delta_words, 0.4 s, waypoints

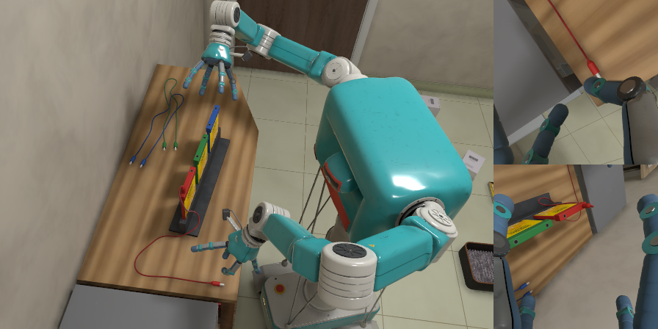R -47 845 936, -15 64 -75, -91 -39 -16, 126, tips 0 -73 123, 72 0 123, 0 72 123, -72 0 123. L 11 1067 533, -46 88 -8, 2 10 100, 25, tips 0 19 123, 96 0 109, 0 -19 123, -93 0 111. Base. Camera 1196, 5 78 63, 100 -6 0

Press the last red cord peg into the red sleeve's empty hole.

R right 0 L right 6 down 40 near 5 tipaway 4 cw 7 tipright 4 close 1t500500500i499500501m500500500r497500497 B500500500
